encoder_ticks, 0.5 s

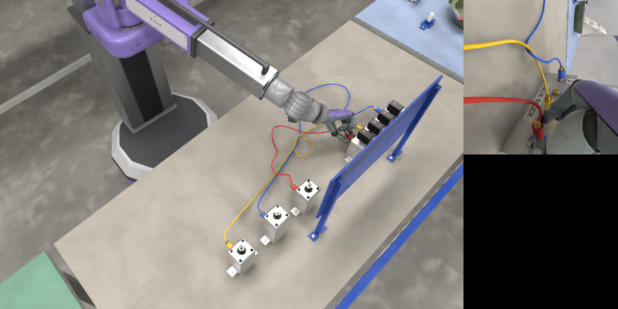R joints -14 79 233 51 -40 -128, 858 292 49, 74 6 -67, -10 99 -2, 0, tips 17 42 120, 16 71 123, 7 32 70, -8 28 64, -17 31 56. Torso joints 633. Base. Camera 1171 -386 1053, -43 30 -85, 63 78 -4
1890,2947,233,2632,1591,590,0,17,42,120,16,71,123,7,32,70,-8,28,64,-17,31,56,633,0,0,2048

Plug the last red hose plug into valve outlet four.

1881,2985,174,2592,1574,645,25,15,18,122,16,83,123,7,34,82,-9,31,74,-17,32,66,633,0,0,2048
